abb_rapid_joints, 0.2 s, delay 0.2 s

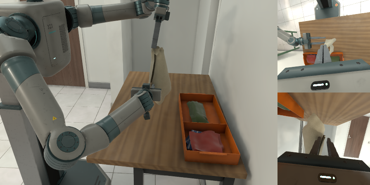R joints 44 35 -65 105 114 -33 -62, 531 73 166, 1 98 -21, -100 1 0, 28. L joints 93 33 -70 103 -71 101 -102, 547 110 364, -14 -21 -97, -8 98 -20, 2. Torso joints 774. Base. Camera 615 -899 625, -12 88 -45, 99 14 -1
T_ROB_R: MoveAbsJ [44.2,35.0,-65.2,105.5,113.6,-33.0,-61.8], vmax, fine, tool0;
T_ROB_R: g_MoveTo 28.3;
T_ROB_L: MoveAbsJ [92.6,33.4,-70.1,102.7,-71.3,101.3,-102.0], vmax, fine, tool0;
T_ROB_L: g_MoveTo 2.2;
Set_torso [773.5];
Set_base [0.0,0.0,0.0];

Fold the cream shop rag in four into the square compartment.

T_ROB_R: MoveAbsJ [45.2,33.0,-67.1,104.9,111.4,-31.2,-59.7], vmax, fine, tool0;
T_ROB_L: MoveAbsJ [92.5,33.5,-70.1,102.7,-71.4,101.2,-102.0], vmax, fine, tool0;
T_ROB_L: g_MoveTo 0.0;
Set_base [-0.2,-0.1,0.0];
